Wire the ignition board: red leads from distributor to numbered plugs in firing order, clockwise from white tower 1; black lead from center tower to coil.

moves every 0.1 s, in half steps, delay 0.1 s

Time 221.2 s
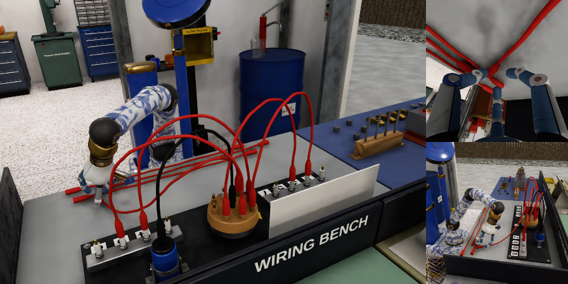C527 R408638450466591525433495426038t500473646i523514646m477514646e457584511

R496520506
R497510503
Ri503500501
Ri504500502
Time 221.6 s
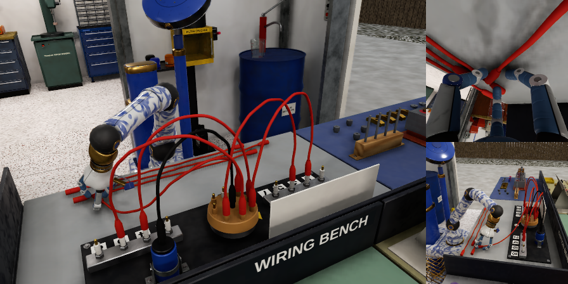C527 R407642451465590525432494427036t500473646i520514645m477514646e457584511

Ri505500502
R500504500t500502500i503499502m502499500
R500506500t500504500i500498502m504498500
R500508500m504498500
R500510500t500504500i500498502m504497500
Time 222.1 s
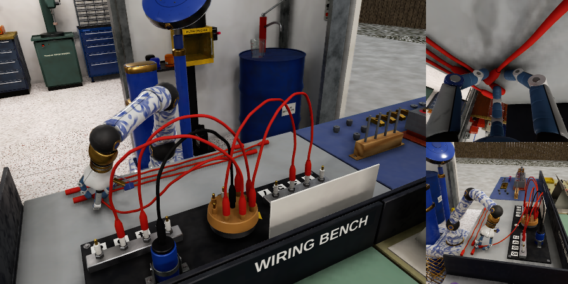C527 R407642451465590525432494427030t500476646i517512645m479512646e457584511

R500512500t500504500i500498502m504497500
R499512503t500504500m504497500
R498512501t500504501i501498503m504498500
Rt500503501m504498500
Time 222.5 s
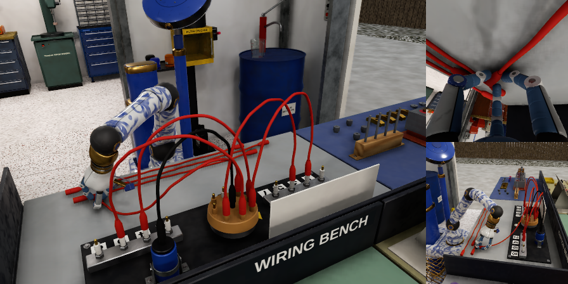C527 R407643451465590525432495427020t500480646i512510644m483509647e457584511

R497512499t500498501i506500503m505497500
R497514499i506501502m505497500
Rt500511495i491492494m514491491
Rt500523488i478485484m526484479
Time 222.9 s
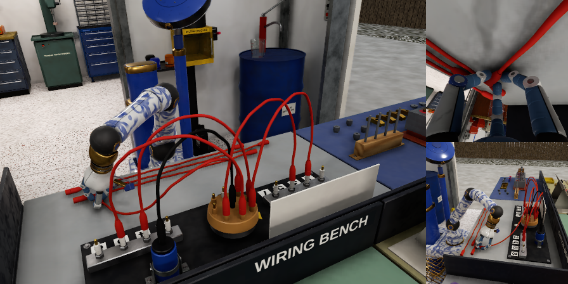C527 R407643451466590525432495427017t500480646i511509644m487509648e457584511

Rt500522489m524484481
Rt500522489i480485485m517485486
Ri480484484m513484488
Rt500523488i480483483m513483487
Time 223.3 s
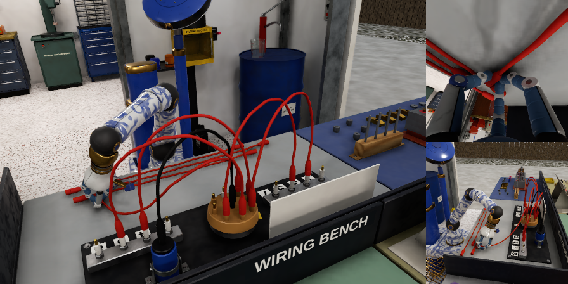C527 R407643451466590526432495427009t500483645i507508643m496508642e457584511

Ri479483482m514482487
Rt500524487i478482481m515482486
R497502497t500525486i478481480m515481485
R497488499
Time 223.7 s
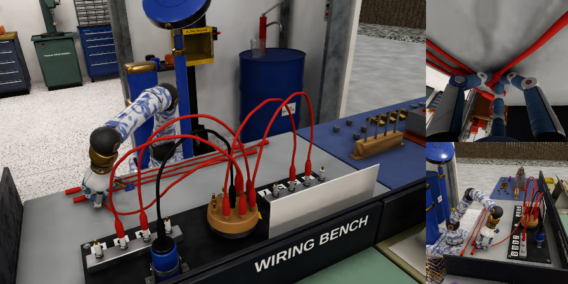C527 R407643451466590526432495427009t500482645i507508643m495508643e457584511

R497468499495500498500t500528484i477480478m516480484
R500450500489502494500t500526485i479481481m514481486
R500442496481502486500t500523488i484483486m509483491
R502438488476502480500i484483485
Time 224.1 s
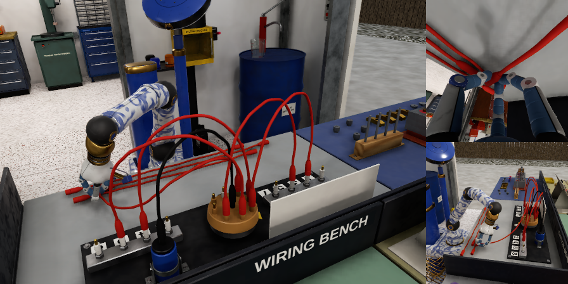C527 R407636451469593521431493427008t500482645i506507643m495507643e456583513

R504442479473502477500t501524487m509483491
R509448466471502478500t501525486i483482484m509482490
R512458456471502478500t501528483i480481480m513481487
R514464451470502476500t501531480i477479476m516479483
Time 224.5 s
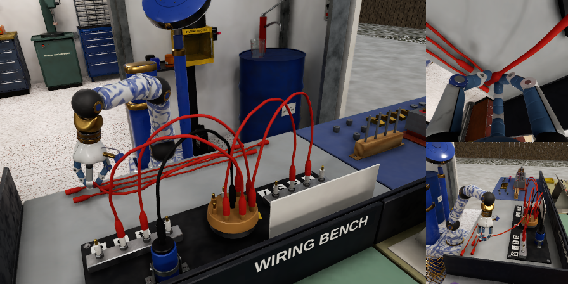C527 R409624445484599502429490430009t500481646i506507643m494507643e450580517

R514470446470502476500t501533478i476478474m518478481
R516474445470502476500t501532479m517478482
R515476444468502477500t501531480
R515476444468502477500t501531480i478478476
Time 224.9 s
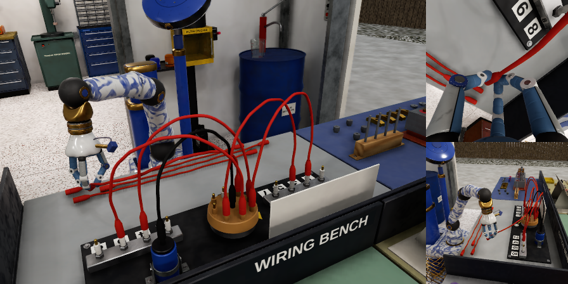C527 R412618433501598481426488434008t500482645i505507642m494507643e445580515

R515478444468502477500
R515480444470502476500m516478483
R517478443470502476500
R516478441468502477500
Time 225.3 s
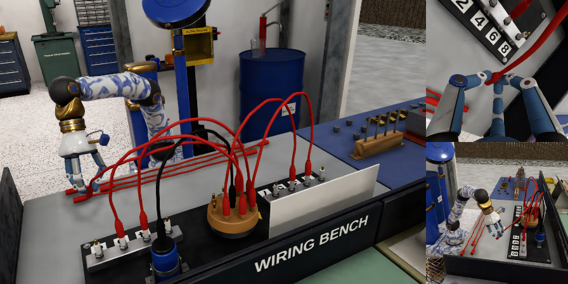C527 R416613420517590461423487437008t500481646i505507642m494506643e442581514

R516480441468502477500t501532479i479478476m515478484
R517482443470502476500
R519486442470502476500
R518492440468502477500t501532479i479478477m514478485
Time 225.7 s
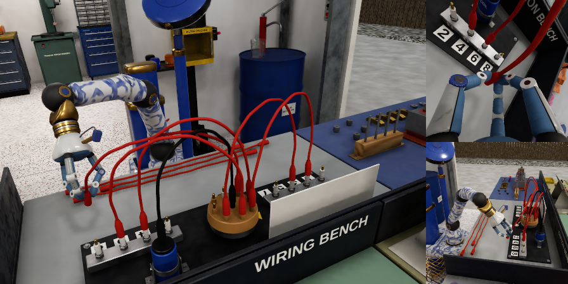C527 R420608407530576442420487441008t500482646i505507642m494506643e439581513

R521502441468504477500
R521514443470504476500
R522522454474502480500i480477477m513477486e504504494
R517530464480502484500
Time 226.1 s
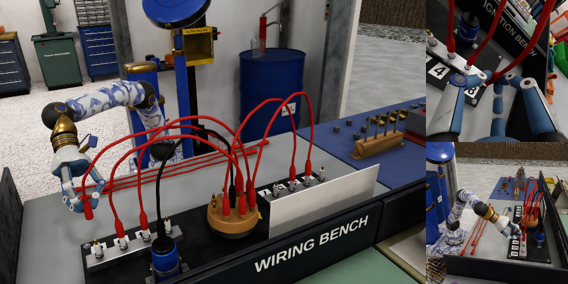C527 R425608395540556427417489446008t500482646i505507642m494506644e438582512

R515528474488502492500t501532479i481477478m512478487
R511520480t501527484i487480485m505482493
R508512488t501525485i490480487m503484494
hold
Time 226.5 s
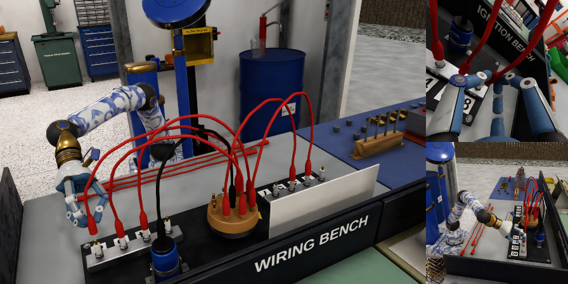C527 R428613390542548423416489447008t500481646i505507643m493506644e439583510

R500502500499500498500t501528483
hold
hold
R500504500503498503500
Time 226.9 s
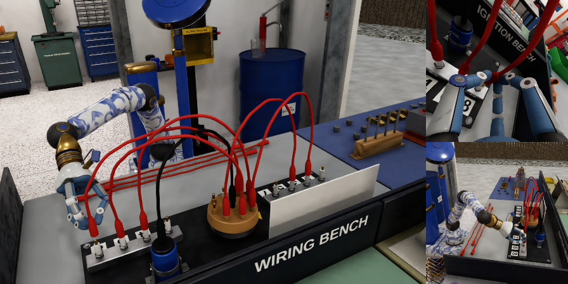C527 R428613389542548423416489447008t500481646i505507643m493506644e439583510

R498510501506498504500i491479487m503485494
R497514499506500504500
R498512501504500505500
R500512500
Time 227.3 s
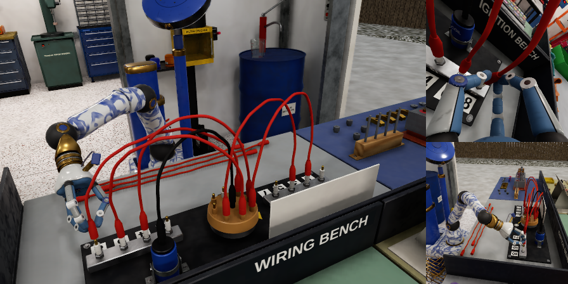C527 R427616389541552425416489446008t500481646i505507643m493506644e439584509

R500514500
R500514500
R500512500
R500512500
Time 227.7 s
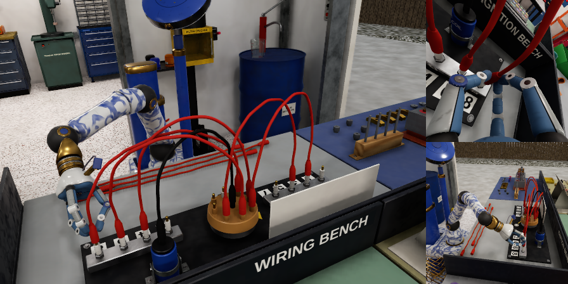C527 R427618389541552425417489446008t500481646i505507643m493506644e439584508

R500516500t500529481i490478486m505484493
R500518500t500532479i486477483m508482491
R499520498t500533478i483475479m512480488
R499522498t500533477i481475477m512479486
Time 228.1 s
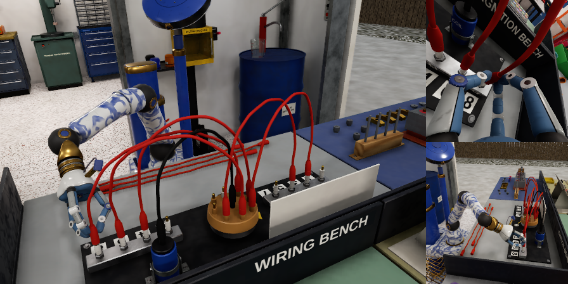C527 R427620390541552425417488446008t500482645i505507643m494506644e439584509

R499526498m512479487
R500526496t500530482i475482476m527482473
hold
hold
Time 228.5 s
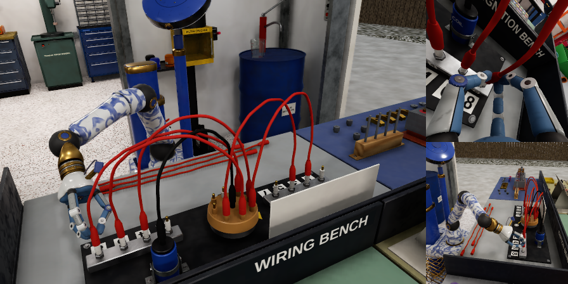C527 R427621390541551425417488446008t500482645i505508642m495507644e439584509

hold
R500508496
R498502496
R498498496
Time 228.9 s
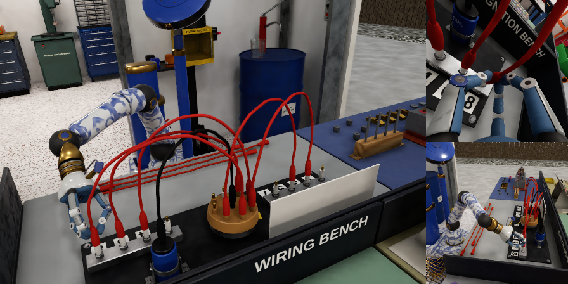C527 R427621390541552425417489446008t500483645i505508642m495507644e439584509

R498496496
R499496498
hold
R499496498500500500500
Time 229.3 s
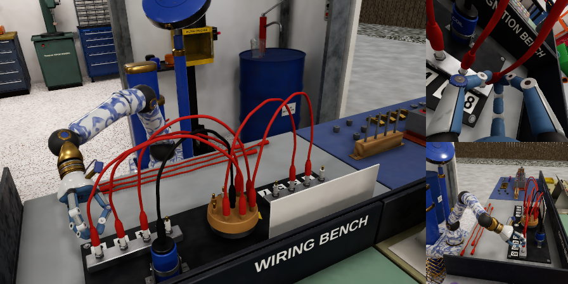C527 R427621390541553426417489446008t500482645i505508642m494507644e439584508

hold
hold
R500496500t500527484i477483479m524483476
R501496502t500513494i489491492m512491491
Rt500499500i500499500m500499500
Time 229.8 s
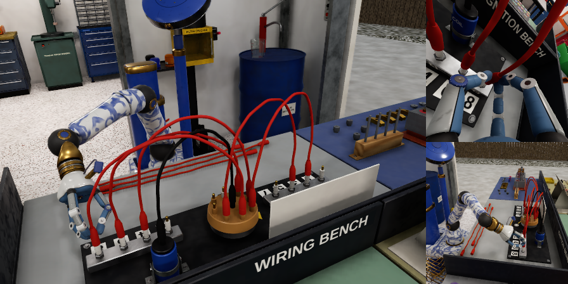C527 R428621389541553426417489446008t500482645i505508642m494507644e439584508

R502494504t500499500i501500500m499500500
R499490507t500499500i501500500m499501500
R495486513t500499499i502500499m499501499
R489478520t500496500i503501500m498502500
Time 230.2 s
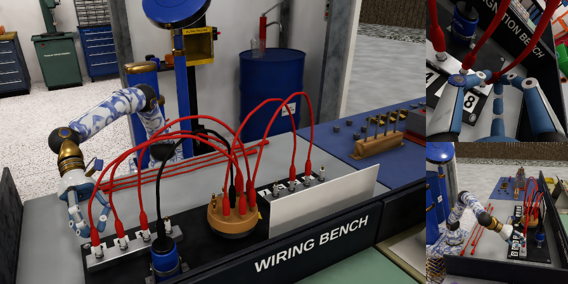C527 R427619390541553426417489446012t500480645i506509643m492508645e439584509

R484472529501498502500t500492501i512504502m488505501
R482470534504492509500t500494501i513504503m487505502
R482470538506488519500t500497501i512503503
R481478543508484525500m494502501
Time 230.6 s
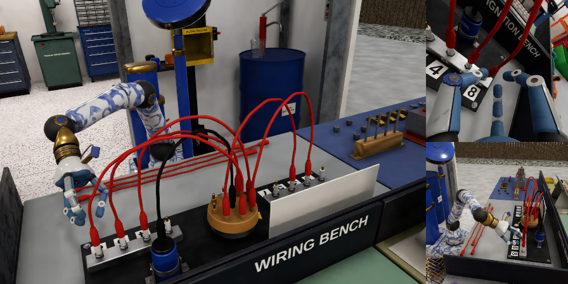C527 R424613397541555428419486443031t500473646i517512645m481512646e438582513

R481484547510480528500i504501501
R482490549511478530500
R486494549511478530500
R486498549511478530500i501500500
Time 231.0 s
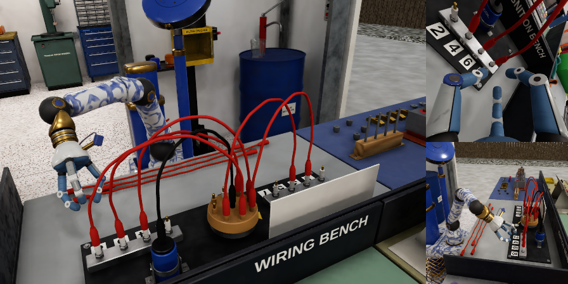C527 R420611407538568438432474431037t500473647i522513646m477514646e437580515

R486502549511480530500
R486504549511480530500
R488506549511478532500
R488506549511478532500
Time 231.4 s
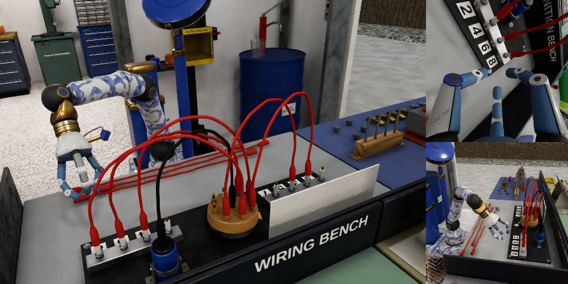C527 R417612418530580448450467420037t500473647i523513646m477514646e438578519

R488506549511480530500
R489506550511480530500
R489506550511478530500
R489506550511478530500
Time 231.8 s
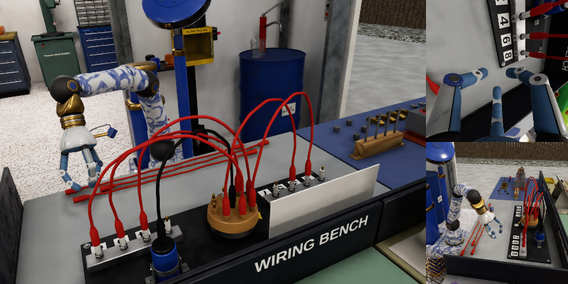C527 R414613429519589458472464411037t500473647i523513646m477514646e439576525

R488506549511480530500
R488506549511480530500
R489506550511480530500
R489506550511480530500
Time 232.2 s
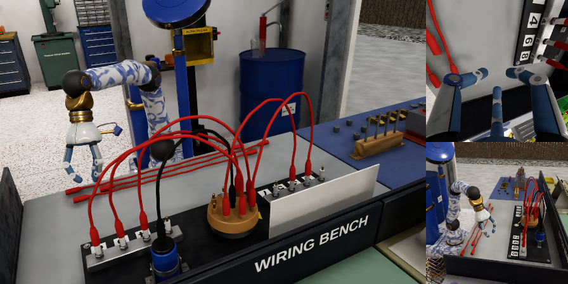C527 R411615440504594466494466406037t500473647i523513646m477514646e440573533

R488508549511480530500
R487512547511480532500
R485516547511478532500
R484520544511480530500
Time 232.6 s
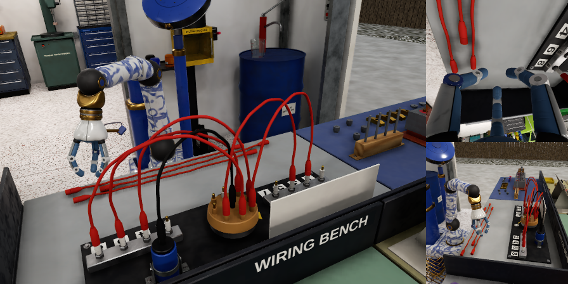C527 R408617450487595472515474405037t500473647i523513646m477514646e439571543

R482528538511480530500
R482536523511480530500
R481542512510480528500
R480544500508482525500
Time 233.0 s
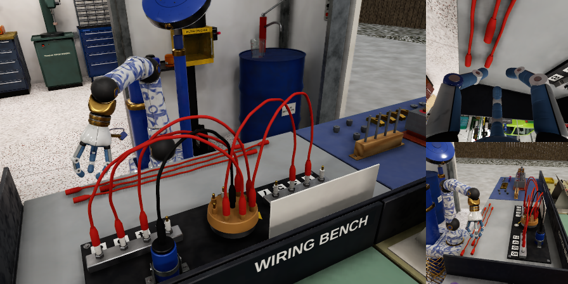C527 R404624457471593476534487407037t500473647i523513646m477514646e437571552

R482544494506486519500
R486536493503494512500
R489528494
R492516497
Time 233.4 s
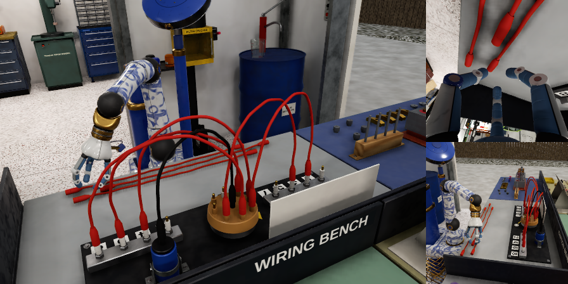C527 R400632456462589477543495410037t500473647i523513646m477514646e437571551

hold
hold
hold
R494510496
R489522494500498500500
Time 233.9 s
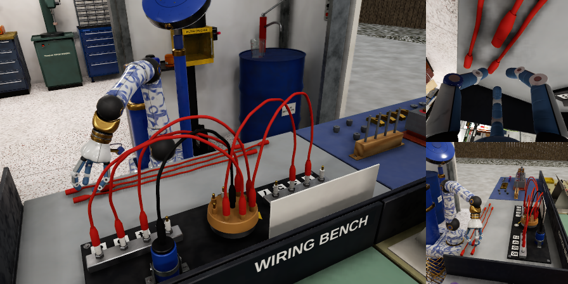C527 R399634456462589477542494410037t500473647i523513646m477514646e438571551

R486532493
R486536493
R489530494
R492520497
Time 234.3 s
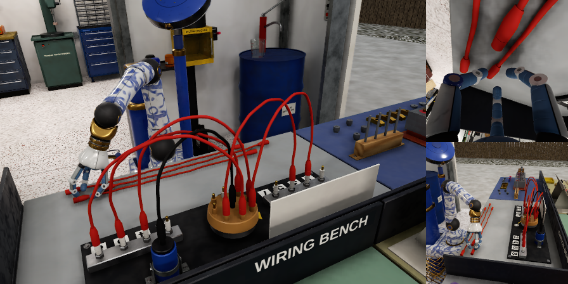C527 R397640455462589476543495410037t500473647i523513646m477514646e438571548

R497510499
hold
Ri503501502
Ri505501502
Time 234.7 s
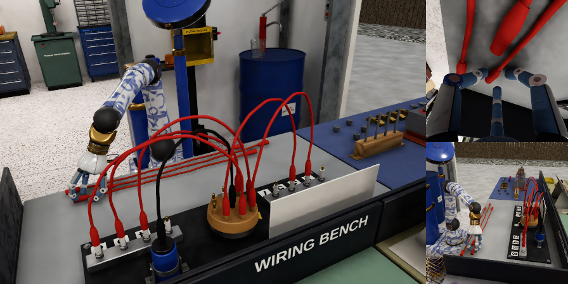C527 R396642454462589476543494410035t500473647i520513645m477514646e439571547

Rt500503500i502500502m502499500
R497506499t500505500i499498502m503497500
R497510499t500505500m504497500
R498510501t500505500i499498501m504498500
R498510501t500505500i500498502m504498500
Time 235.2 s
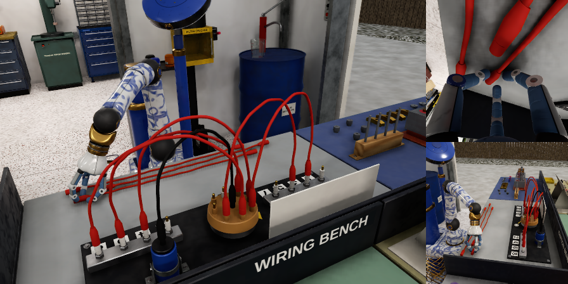C527 R396643454462589476543494410026t500478647i515511645m480511646e439571547

R498512501t500505500i501498502m504498500
R500514500t500505500i501498502m504498500
Rt500499500i506500502m504498500
Rt500510495i492492495m513492493
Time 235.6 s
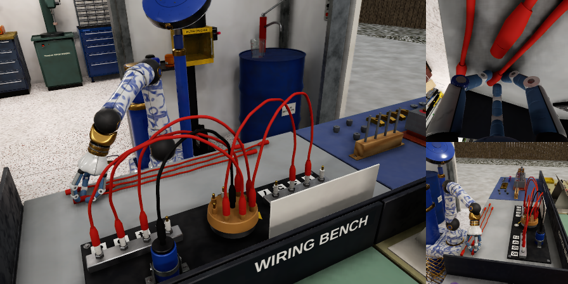C527 R396643454461589476543494410019t500482647i511510645m484510647e439571547

Rt500517491i484487489m521487486
Rt500518491i484487489
Ri484487489m516487488
Rt500518491m510487491
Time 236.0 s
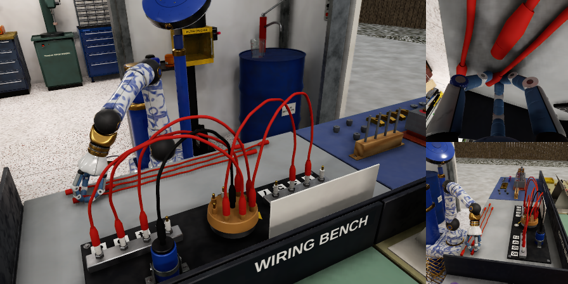C527 R395644455461589476543495410010t500483645i508509643m494509643e439571546

Rt500519491i485485488m509486492
Rt500520490i484484487m510485491
Ri483484486
Rt500521489i483483485m511484490
R501508497t500522488i482482484m511483489
R501498497t500523487i482482483m512482488
R501484497t500524487i481481483
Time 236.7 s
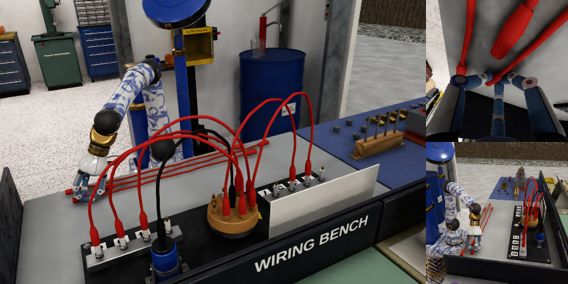C527 R395644454461589476543495410010t500483645i507509643m494508643e439571546

R500462500498502494500t501526485i481481482m513481487
R502444499498506490500t501525486i484482484m511482489
R511432495497510482500t501524487i486483487m509484491
R527428491495514474500t501525485i485482485m510483489
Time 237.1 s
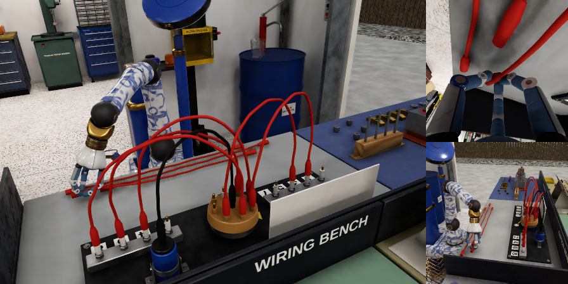C527 R396637454464590476541493409009t500483646i506508643m493508643e438571547

R546432485495516467500t501528482i482480481m513481486
R563440480496518465500t501531480i479478478m516479484
R574452475494518466500t501532479i478478477m517479483
R580460474494518466500t501530480i478478476m517478482
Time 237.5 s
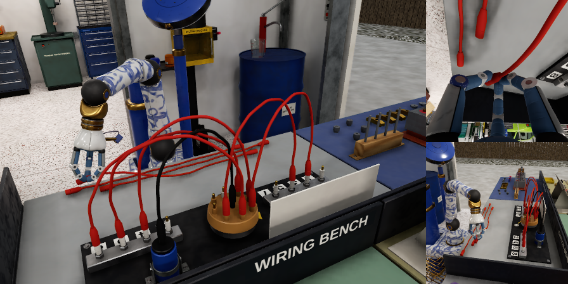C527 R405623451481595476528482406009t500483646i506508643m493508643e439571544

R583462476496518465500m516478483
R582464474496518465500
R582464474494518466500
R582466474493518464500t501531480i479477477m515478484
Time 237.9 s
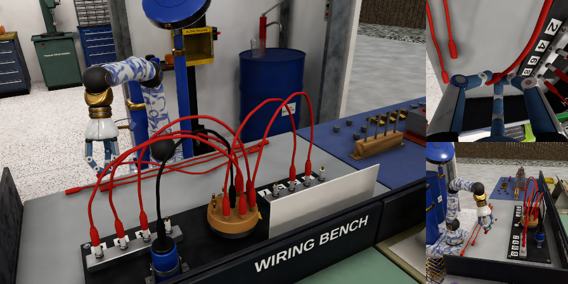C527 R423614446501596474510474404009t500483645i506508642m493507643e441572539

R583466476493518464500
R583466476493518464500
R585466475493518464500
R582466474493518464500t501531479i480477477m514478485
